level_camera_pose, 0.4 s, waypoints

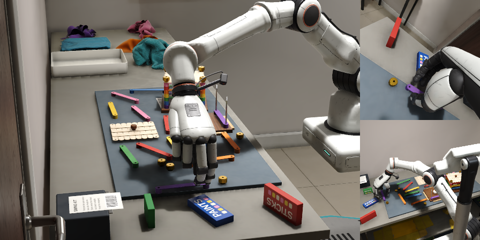R 50 659 1353, -1 100 2, 23 2 -97, 28, tips 22 42 177, 34 91 178, 9 91 179, -14 57 93, -30 56 84. Base. Camera 711, 0 36 93, 100 0 0
R512665588499600502523502403028t500500500i500500500m500500500r500500500l500500500 B500500500

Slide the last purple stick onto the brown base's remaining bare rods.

R513670588499600502523502403028l500500499
